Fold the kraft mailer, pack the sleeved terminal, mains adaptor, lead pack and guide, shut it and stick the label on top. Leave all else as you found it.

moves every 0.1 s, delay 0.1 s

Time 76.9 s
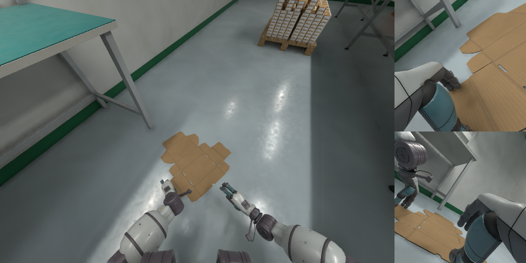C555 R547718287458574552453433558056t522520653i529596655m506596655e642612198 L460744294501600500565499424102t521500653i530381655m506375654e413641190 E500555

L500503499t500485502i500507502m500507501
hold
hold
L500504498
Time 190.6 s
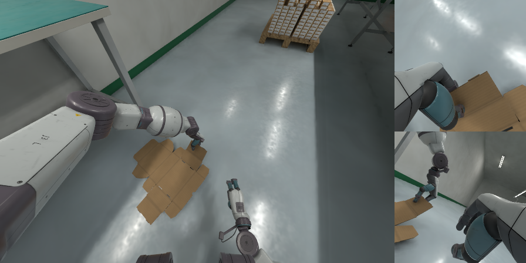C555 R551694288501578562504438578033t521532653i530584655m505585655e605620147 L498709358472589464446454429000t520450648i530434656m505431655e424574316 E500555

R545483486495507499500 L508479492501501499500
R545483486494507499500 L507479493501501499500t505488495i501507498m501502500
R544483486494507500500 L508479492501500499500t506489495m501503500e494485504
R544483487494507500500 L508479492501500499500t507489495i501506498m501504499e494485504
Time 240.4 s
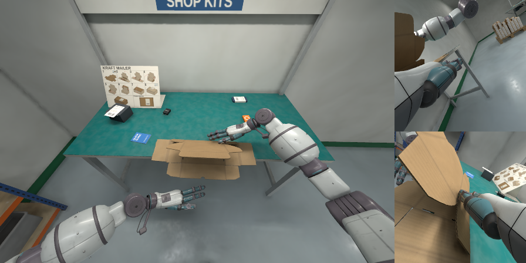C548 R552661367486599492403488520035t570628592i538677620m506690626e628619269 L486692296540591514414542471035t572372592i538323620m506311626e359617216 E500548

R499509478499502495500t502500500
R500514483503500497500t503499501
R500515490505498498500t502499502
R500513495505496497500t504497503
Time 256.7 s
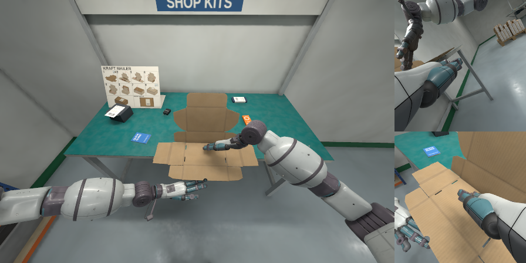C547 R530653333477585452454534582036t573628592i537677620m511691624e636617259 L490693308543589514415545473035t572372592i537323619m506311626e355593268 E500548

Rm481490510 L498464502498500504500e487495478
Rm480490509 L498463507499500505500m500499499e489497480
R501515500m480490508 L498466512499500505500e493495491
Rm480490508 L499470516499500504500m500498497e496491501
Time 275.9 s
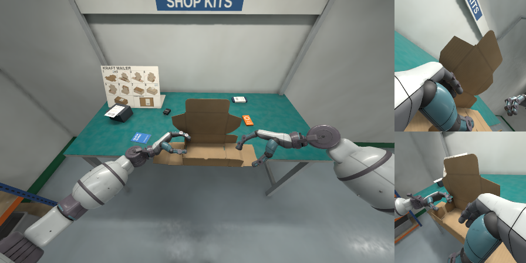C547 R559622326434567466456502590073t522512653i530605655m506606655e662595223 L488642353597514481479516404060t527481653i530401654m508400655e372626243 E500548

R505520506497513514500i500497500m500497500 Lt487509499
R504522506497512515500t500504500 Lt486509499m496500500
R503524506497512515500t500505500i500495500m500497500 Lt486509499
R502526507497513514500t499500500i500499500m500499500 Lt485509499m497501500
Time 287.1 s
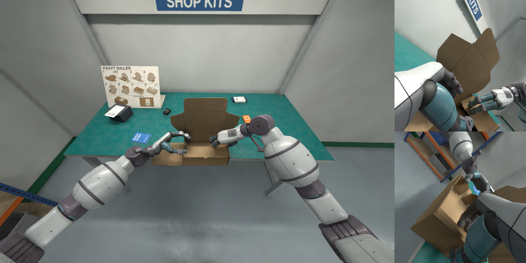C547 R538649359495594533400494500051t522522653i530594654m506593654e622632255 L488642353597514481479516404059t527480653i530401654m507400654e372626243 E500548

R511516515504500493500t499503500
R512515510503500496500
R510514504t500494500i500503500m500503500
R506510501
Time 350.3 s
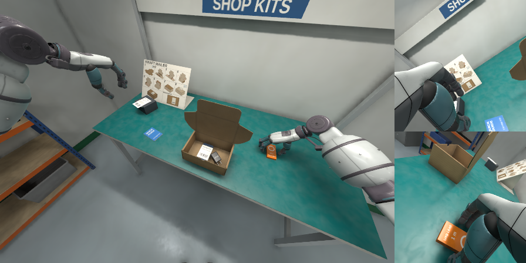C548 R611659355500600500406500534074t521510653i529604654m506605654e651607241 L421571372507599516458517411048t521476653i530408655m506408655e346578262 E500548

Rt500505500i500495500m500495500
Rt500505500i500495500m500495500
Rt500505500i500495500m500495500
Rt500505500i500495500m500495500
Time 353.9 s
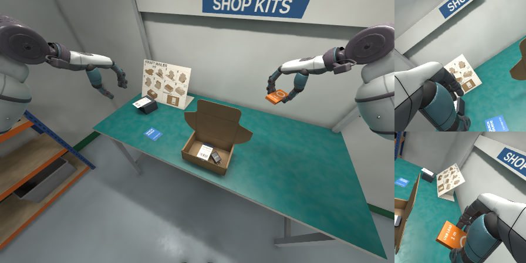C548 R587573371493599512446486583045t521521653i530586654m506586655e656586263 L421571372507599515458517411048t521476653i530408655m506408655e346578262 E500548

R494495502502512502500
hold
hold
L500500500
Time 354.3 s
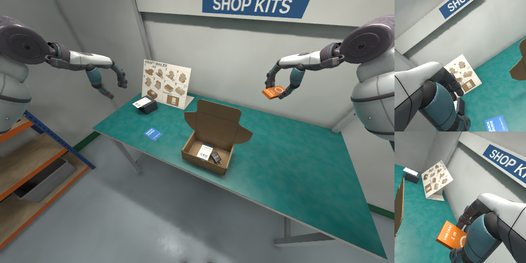C548 R585571372493599516459483590045t521521653i530586654m506586655e654587266 L421571372507599516458517411048t521476653i530408655m506408655e346578262 E500548

hold
hold
R500501500
hold
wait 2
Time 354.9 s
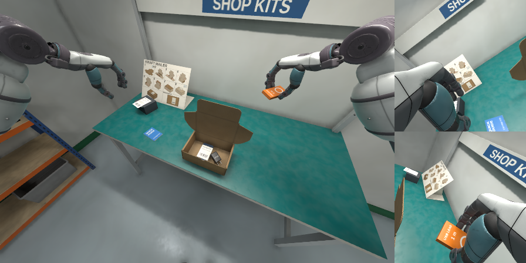C548 R585571372493599516459483589045t521521653i530586654m506586655e654587265 L421571372507599516458517411048t521476653i530408655m506408655e346578262 E500548

B500502498
B498505494
B495510488
B492516482
B490521476
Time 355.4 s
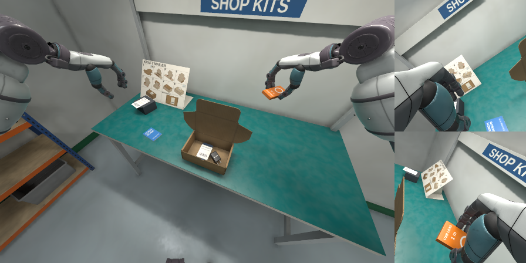C548 R585572372493599515459483589045t521521653i530586654m506586655e654587265 L421571372507599515458517411048t521476653i530408655m506408655e345578261 E500548

B488526470
Rm501494498 B487530465
B486533461
B485535459
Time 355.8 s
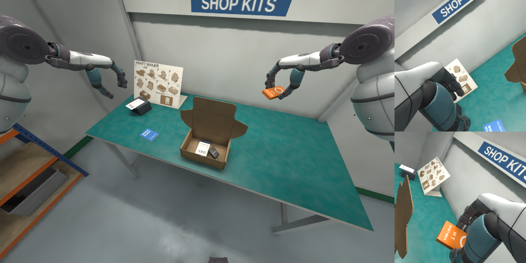C548 R585571372493599516459483589045t521521653i530586654m506586655e654587265 L421571372507599516458517411048t521476653i530408655m506408655e346578262 E500548

B484537457
R500500500 B483538455
B483539455
B483538456
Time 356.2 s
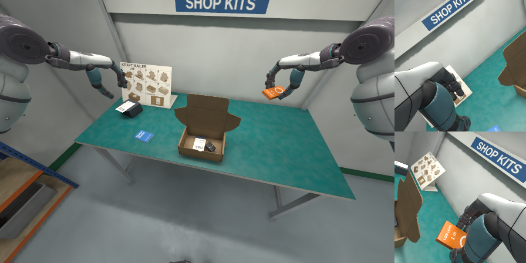C548 R585571372493598516459483589045t521521653i530586654m506586654e654587265 L421571372507599515458517411048t521476653i530408655m506408655e346578262 E500548

B484536458
B485534460
B487531464
B488527469
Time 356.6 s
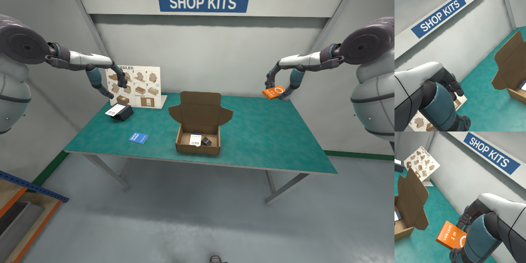C548 R585571372493598516459483589045t521521653i530586654m506586654e654587266 L421571372507599516458517411048t521476653i530408655m506408655e346578262 E500548

B490522474
B492517479
B494512485
B497507492
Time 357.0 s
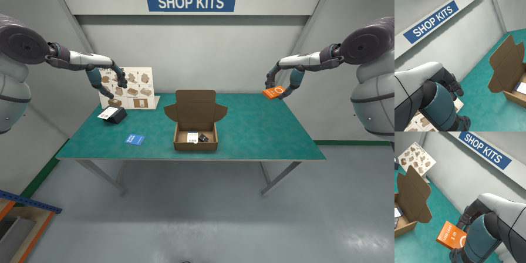C548 R585571372493598516459483589045t521521653i530586654m506586654e655587266 L421571372507599516458517411048t521476653i530408655m506408655e347578262 E500548

hold
hold
hold
hold
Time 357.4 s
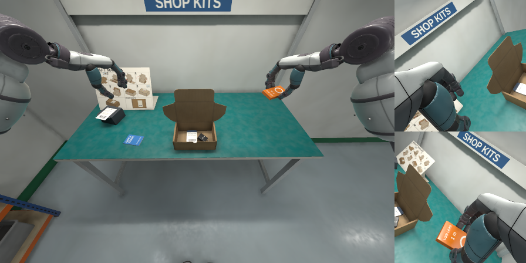C548 R585571372493599516459483589045t521521653i530586654m506586654e654587265 L421571372507599516458517411048t521476653i530408655m506408655e346578262 E500548

hold
hold
hold
hold
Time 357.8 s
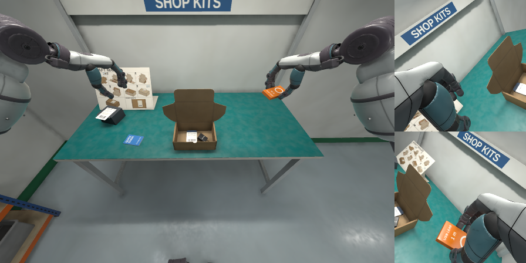C548 R585571372493599516459483589045t521521653i530586654m506586654e654587265 L421571372507599516458517411048t521476653i530408655m506408655e346578262 E500548

hold
R494501500499492499500
R486502501499485498500
R473506502499481498500
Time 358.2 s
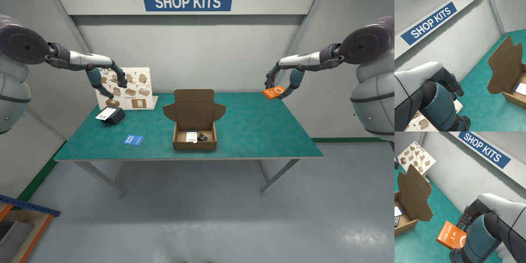C548 R584572372493599515455484588045t521521653i530586654m506586654e654587266 L421571372507599516458517411048t521476653i530408655m506408655e346578262 E500548

R463510502498481498500
R454514502498483498500
R450517503498485498500
R449519502499486498500
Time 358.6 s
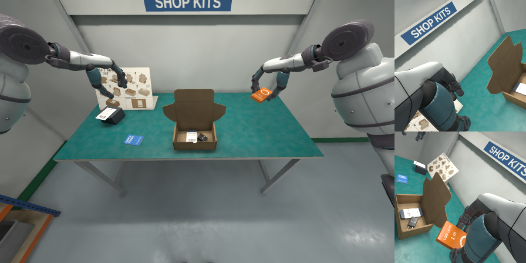C548 R570575373493599511433487573045t521521653i530586654m506586654e647590276 L421571372507599515458517411048t521476653i530408655m506408655e346578262 E500548

R449519502499487498500
R450521502499488499500
R450522502499489499500
R451522502499489499500
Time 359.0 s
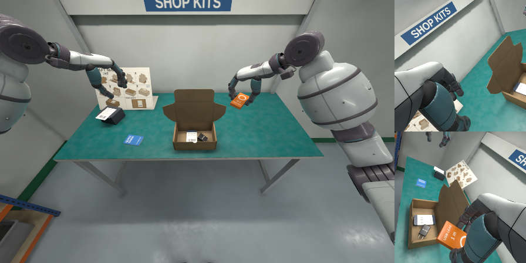C548 R548584374494600508420491559045t521521653i530586654m506586654e635595287 L421571372507599515458517411048t521476653i530408655m506408655e346578262 E500548

R450522502499489499500
R451524502499489499500
R452525502500489499500
R453527502500488499500
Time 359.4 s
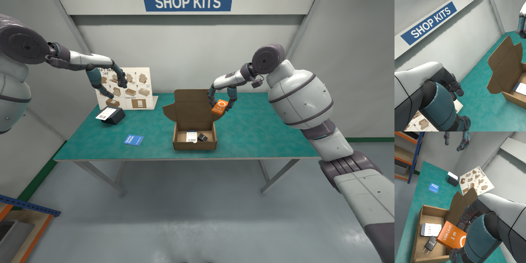C548 R527594375495600505411494545045t521521653i530586654m506586654e622600296 L421571372507599515458517411048t521476653i530408655m506408655e346578262 E500548

R454529501499488499500
R456532502499487498500
R459535502499486498500
R464539502499486499500
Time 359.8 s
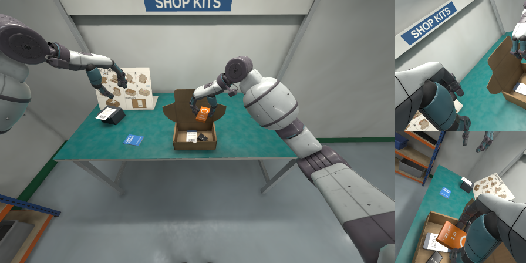C548 R508606376497600503404496528045t521521653i530586654m506586654e608604302 L421571372507599515458517411048t521476653i530408655m506408655e346578262 E500548

R471544501499486499500
R481549501499486498500
R489551501499487498500
R495545502500492500500
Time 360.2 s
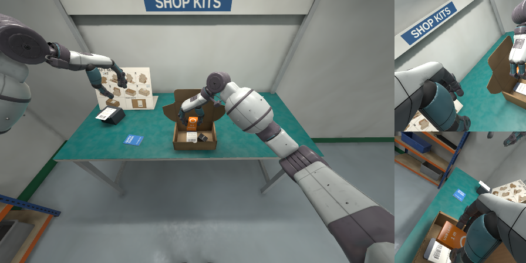C548 R495624376500600500400499508045t521521653i530586654m506586654e597608305 L421571372507599515458517411048t521476653i530408655m506408655e346578262 E500548

R499538502
R501533503
R501532502500500500500
R500528502
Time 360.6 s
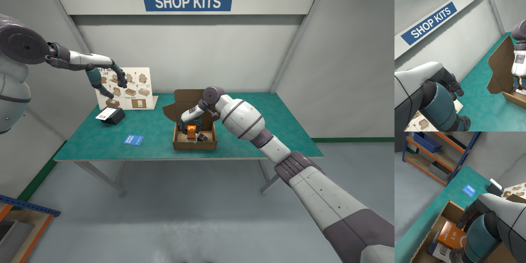C548 R494642377500600500400500500045t521521653i530586654m506586654e595613302 L421571372507599516458517411048t521476653i530408655m506408655e346578262 E500548

R500525502
R500520501
R500521500m500496499
R500510501
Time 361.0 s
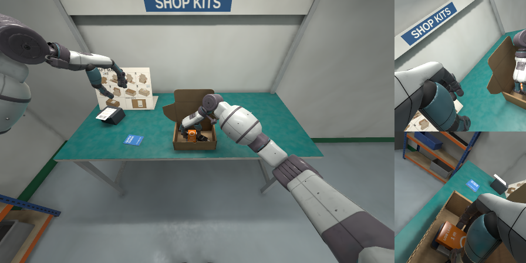C548 R494652378500600499400500500045t522521653i530585654m506586654e593617300 L421571372507599516458517411048t521476653i530408655m506408655e346578262 E500548

hold
hold
hold
R500504501t500510499i500494499m500497499
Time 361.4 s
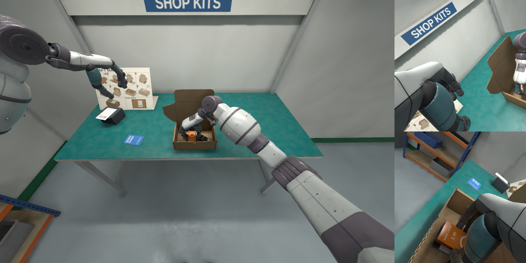C547 R494653378501600500400501500045t522521653i530586654m506586654e593617300 L421571372507599516458517411048t521476653i530408655m506408655e346578262 E500548

R500501500t500503500i500498500m500499500
Rt500499500i500501500m500501500
R501500501
Rt500499500i500501500m500501500
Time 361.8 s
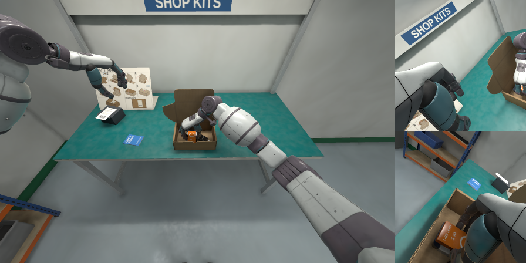C548 R494653377501600500400501500047t522520653i530587655m506587655e593617300 L421571372507599516458517411048t521476653i530408655m506408655e346578262 E500548

Rt500499500m500501500
Rt500497500i500503500m500503500
Rt500494500i500508500m500508500
R500501500i500509500m500508500
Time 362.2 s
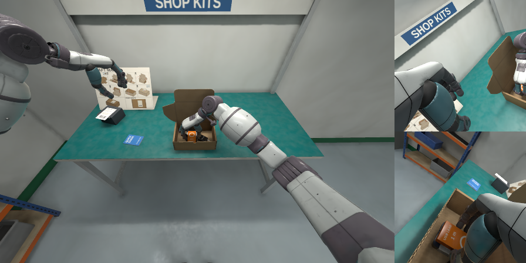C548 R494653378500600500400500500051t522518653i530589655m506590655e593617300 L421571372507599516458517411048t521476653i530408655m506408655e346578262 E500548

hold
R501498500t500496501i499502500 L498502501499499500500t500501500i500499500m500498500
R501482499 L485512506497496501500t500505500i500495500m500495500
R500464498t500500501 L470524510495492502500t500508500i500492500m500492500
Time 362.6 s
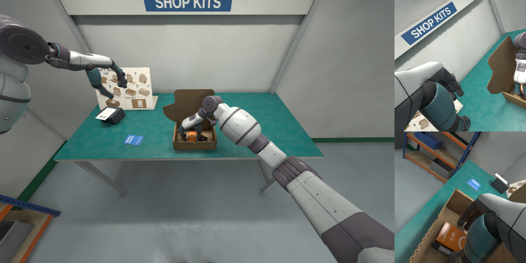C548 R494653377500600500400500500063t522514653i530597655m506597655e593617300 L421571372507599515458517411048t521476653i530408655m506408655e346578262 E500548

R499453497t500503500 L462534512495492502500t500510500i500490500m500490500
R500454496t500505500 L460539512495494501500t500511500i500489500m500489500
R502452497500505500500t500505500 L462543512496495501500t500509500m500492500
R506448499500510501500 L465544511497495502500
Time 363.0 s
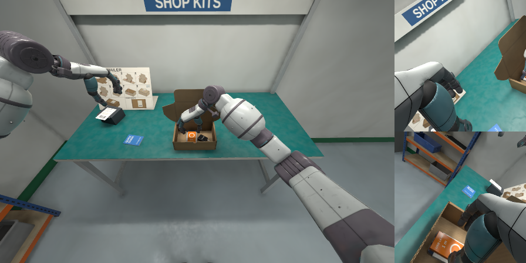C548 R494636376500600500400500500062t522515654i530597655m506597655e595612303 L407584376504600508467509406070t521487653i530397655m506397655e344579257 E500548

R515448499501513502500 L469547510498495502500
R523451499501514502500 L472548509498496502500
R532456498501515502500 L478551507497496501500m500499500
R538461498501515502500 L483554506497496501500
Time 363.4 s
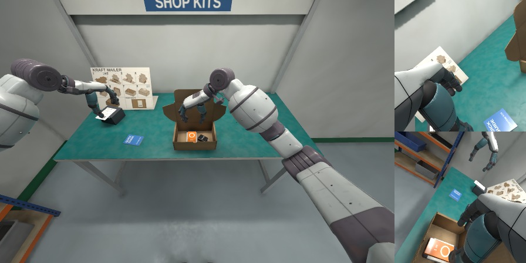C548 R500614376498600502402497518059t522518654i530597655m506597655e601607304 L393604380502600504473505404079t521492653i530393655m506392655e344582252 E500548

R544467498501514502500 L490557504498496502500
R546470498500513502500 L495553503498497502500
R548472498500512502500 L499534501499498501500
R549473499501511501500 L500512500
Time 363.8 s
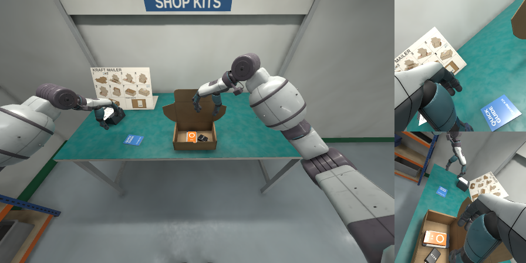C548 R517599375495600504408494538058t522518654i530597655m506597655e615603299 L387627382501600500479500402080t521493653i530393655m506392655e346588250 E500548

R550475498501511501500
R551476498501511501500
R551478498500511501500
R551478499500512501500
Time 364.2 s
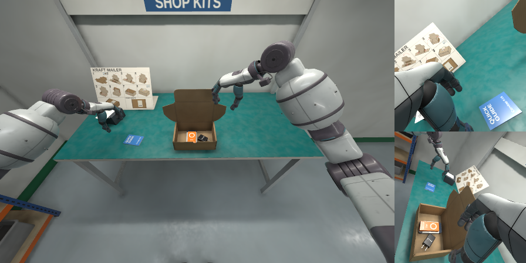C548 R538588374494600507415491552058t522518654i530597655m506597655e629598291 L387630382500600500479500402080t521493653i530393655m506392655e346590249 E500548

R551479498501512502500
R552479498501512502500
R552481498501513501500
R552482498501515501500
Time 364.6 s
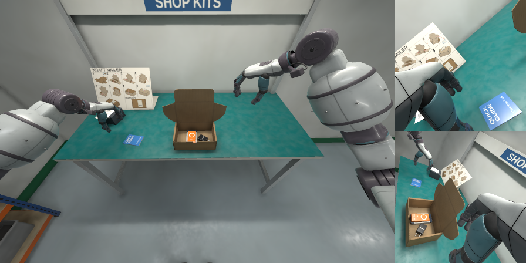C548 R560579373492599509426488566058t522518654i530597655m506597655e642593281 L387630382500600500479500402080t521493653i530393655m506392655e346590249 E500548

R548484498501517502500
R543487498501518502500
R531492499502519502500
R520496499502518502500
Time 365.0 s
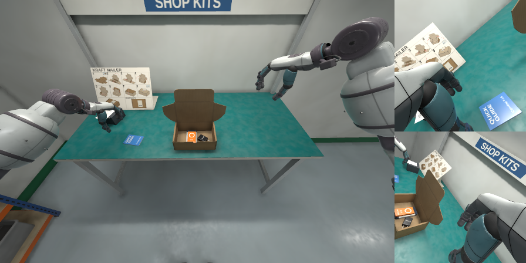C548 R580572373492599513444485582058t522518654i529597655m506597655e652587269 L387630382500600500479500402080t521493653i530393655m506392655e346590249 E500548

R509499499501511501500
hold
hold
hold
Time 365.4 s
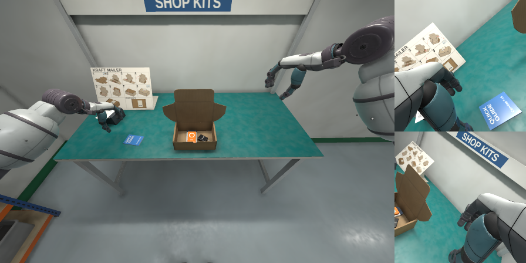C548 R586571372493598516459483590058t522518654i529597655m506597655e655587265 L387630382500600500479500402080t521493653i530393655m506392655e346590249 E500548

L518514497500499500500
R500500500 L535529494500498500500
L541543493500498500500
L533545495
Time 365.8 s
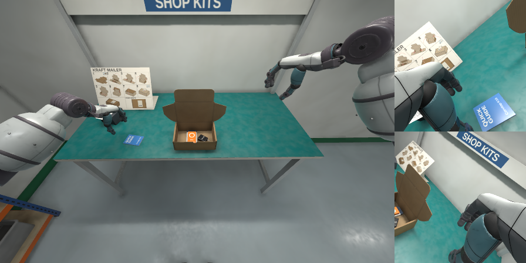C548 R586571372493598516459483590058t522518654i529597655m506597655e655587265 L394636381500600500481500402080t521493653i530393655m506392655e348593250 E500548

L521546496500499500500
L510543498
L503533499
L502523499
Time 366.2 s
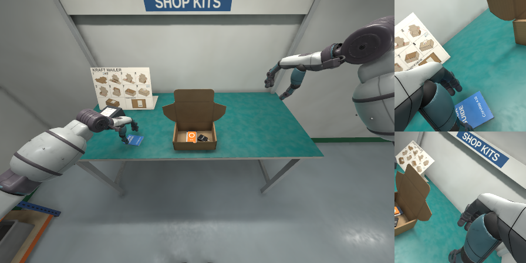C548 R586571372493598516459483589058t522518654i529597655m506597655e655587265 L404654379500600500483500402080t521493653i530393655m506392655e354603248 E500548

L500511500
hold
hold
hold
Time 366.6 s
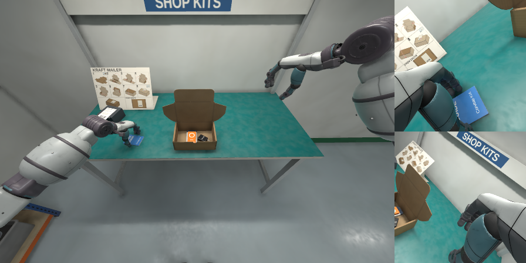C548 R586571373493598516459483589058t522518654i529597655m506597655e655587265 L404660379500600500482500402080t521493653i530393655m506392655e355606248 E500548

L500503500
L500504500
L500505500
Li500499499m499500500
Lt501499500
hold
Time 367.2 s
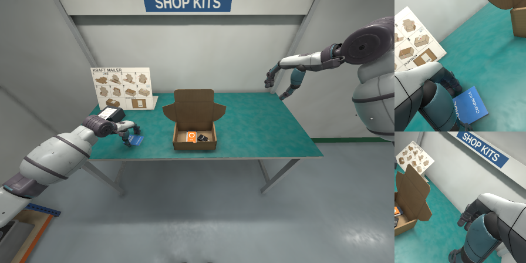C548 R586571373493598516459483589058t522518654i529597655m506597655e655587265 L404660379500600500482500402080t521493653i530392655m506392654e355606248 E500548

Lt501497500i500502500m500502500
L499502500t501494500i500506500m500505500
L499500500i500507500
Lt500494500i500506500
L500500500t500494500i500506500m500505500
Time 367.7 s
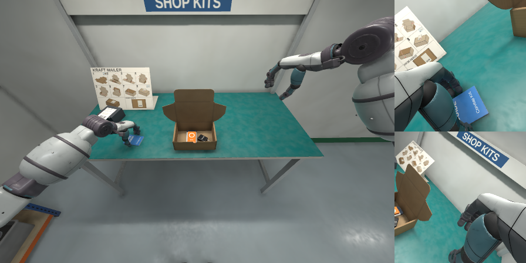C548 R586571372493598516459483589058t522518654i529597655m506597655e655587265 L404660379500600500482500402074t521490653i530397654m506395654e355606248 E500548

L500499500i500505500m500505500
Lt500499500i500500501m500505500
Li500499500m500505500
L500500500t500501500m500505500
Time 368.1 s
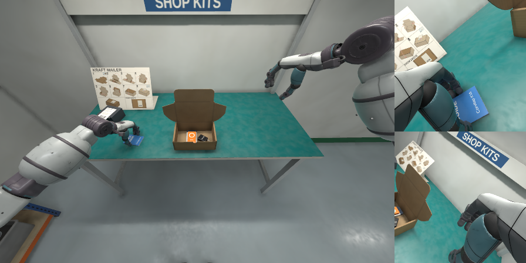C548 R586571372493598516459483589058t522518654i529597655m506597655e655587265 L404660379500600500482500402066t521487653i530401655m506401654e355605248 E500548

Lt500495500i500503500m501500500
Lt500492500i500505500
L500500500m500499500
Lt500493500i500504500m500502500
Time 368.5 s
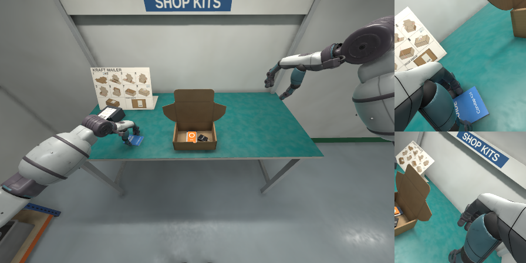C548 R586571373493598516459483589058t522518654i529597655m506597655e655587265 L404660379500600500482500402063t521485653i530403655m506402654e355605248 E500548

Lt500493500i500504500m500503500
L500500500t501493500i500505500m500504500
Lt501492499i500505499m500504499
Lt501492499i500506499m500505499
